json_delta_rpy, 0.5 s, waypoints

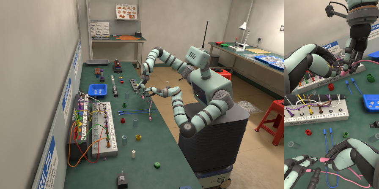R 585 -51 132, -14 71 -69, 70 -42 -57, 5, tips 13 29 104, 20 47 105, 5 47 105. L 573 -18 155, 67 -43 -61, -71 -14 -69, 21, tips 12 -22 105, 20 -56 106, 5 -56 105. Base. Camera 932 1108 747, -25 -86 -45, -96 26 5

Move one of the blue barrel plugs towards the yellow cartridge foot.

{"right": {"position": {"x": -28.0, "y": -1.0, "z": 0.2}, "rotation": {"roll": 0.1, "pitch": 0.4, "yaw": 1.8}, "grip": 0.00, "thumb": {"thumb_x": 1.2, "thumb_y": 9.9, "thumb_z": -2.9}, "index": {"index_x": -1.3, "index_y": -5.1, "index_z": -2.0}, "middle": {"middle_x": -0.5, "middle_y": -4.8, "middle_z": -2.6}}, "left": {"position": {"x": -0.1, "y": -0.2, "z": 0.0}, "grip": 0.27, "thumb": {"thumb_x": 0.2, "thumb_y": 0.1, "thumb_z": 0.0}, "index": {"index_x": 0.0, "index_y": 0.1, "index_z": 0.0}, "middle": {"middle_x": 0.0, "middle_y": -0.1, "middle_z": 0.0}}, "base": {"forward": 28.7, "left": 17.8, "turn_left": -1.8}}
